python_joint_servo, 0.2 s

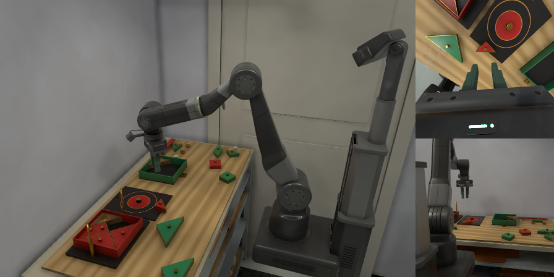R joints -12 32 74 0 74 -35, 580 46 223, -1 0 -100, 73 -69 -1, 25. Torso joints 447. Base. Camera 19 1072 896, 29 -85 -43, -95 -32 0
arm.servo_j([-0.212, 0.563, 1.296, 0.003, 1.287, -0.604])
arm.gripper.move(0.025)
torso.move(0.447)
base.move(0.000, 0.000, 0.000)

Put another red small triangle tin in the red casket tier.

arm.servo_j([-0.206, 0.604, 1.359, 0.004, 1.184, -0.550])
arm.gripper.move(0.030)
